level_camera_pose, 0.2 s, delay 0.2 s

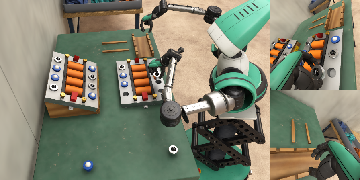R 80 922 1545, 0 100 0, -88 0 48, 27, tips 14 25 124, 24 68 126, 6 67 126, -10 40 65, -21 39 59. L 126 953 1113, -1 100 0, 74 1 -68, 38, tips 16 -19 124, 24 -73 126, 6 -73 126, -10 -42 56, -22 -42 51. Base. Camera 1061, 0 70 72, 100 0 0
R520730636500600500412500548027t500500500i500500500m500500500r500500500l500500500 L532738528499600500574501432038t500500500i500500500m500500500r500500500l500500500 B500500500

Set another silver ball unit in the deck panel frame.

Rl500500499 L535746533499600500574501432024t501480495i499511498m500511497
